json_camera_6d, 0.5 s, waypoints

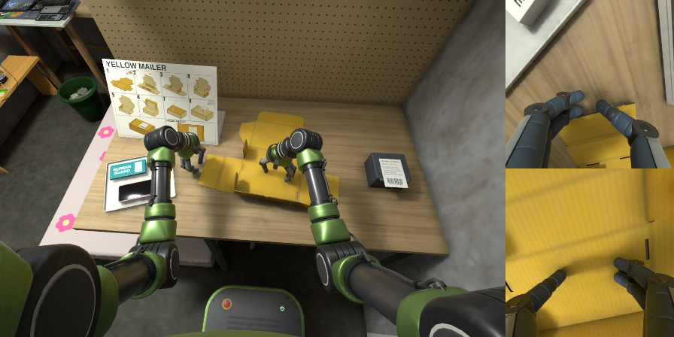R 90 18 936, 1 52 86, 94 30 -19, 66, tips 0 -42 146, 12 41 147, -12 41 147. L -212 -15 946, 7 53 85, 55 -73 41, 16, tips 0 17 145, 12 -16 147, -12 -16 147. Base. Camera 829, 0 -52 -86
{"right": {"position": [0.090, 0.018, 0.936], "rotation": [0.354, -0.801, 0.483, 0.935, 0.300, -0.188], "gripper": 0.066, "thumb": [0.000, -0.042, 0.146], "index": [0.012, 0.041, 0.147], "middle": [-0.012, 0.041, 0.147]}, "left": {"position": [-0.212, -0.015, 0.946], "rotation": [-0.834, -0.437, 0.336, 0.548, -0.729, 0.411], "gripper": 0.016, "thumb": [0.000, 0.017, 0.145], "index": [0.012, -0.016, 0.147], "middle": [-0.012, -0.016, 0.147]}, "base": [0.000, 0.000, 0.000]}

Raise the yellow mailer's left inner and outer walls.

{"right": {"position": [0.093, 0.023, 0.951], "rotation": [0.338, -0.805, 0.488, 0.941, 0.290, -0.173], "gripper": 0.064, "thumb": [0.000, -0.046, 0.146], "index": [0.012, 0.035, 0.147], "middle": [-0.012, 0.033, 0.147]}, "left": {"position": [-0.190, -0.003, 0.956], "rotation": [-0.834, -0.436, 0.337, 0.547, -0.728, 0.412], "gripper": 0.016, "thumb": [0.000, 0.017, 0.146], "index": [0.012, -0.016, 0.147], "middle": [-0.012, -0.016, 0.147]}, "base": [0.000, 0.000, 0.001]}
